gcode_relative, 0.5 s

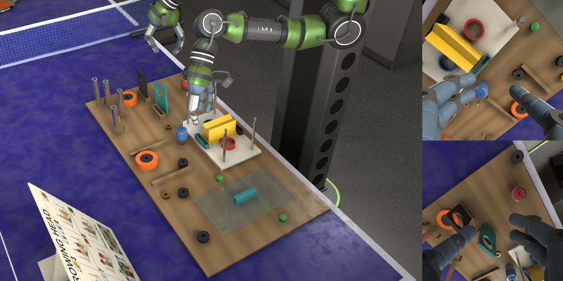R 381 -186 180, 0 0 -100, -88 47 0, 41, tips 0 -30 146, 12 29 147, -12 28 147. L 445 122 153, -1 1 -100, 79 61 0, 42, tips 0 30 146, 12 -29 147, -12 -29 147. Base. Camera 948 938 901, -42 -62 -66, -84 54 2

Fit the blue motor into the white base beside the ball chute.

T1 G91 G1 X0.1 Y-0.3 Z-0.1 A0.0 B0.0 C0.0 S41.2
T1 M100 (middle) 0.0 1.0 0.1
T2 G91 G1 X15.7 Y-41.8 Z-51.8 A0.0 B-0.2 C-8.6 S41.9
